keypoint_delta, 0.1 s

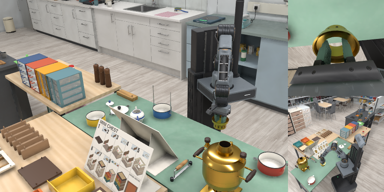R 389 914 1448, 0 100 0, -73 0 68, 29. Base. Camera 1816, -3 45 89, 100 6 0

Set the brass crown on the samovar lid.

R500500500503499497497499503 B507500490
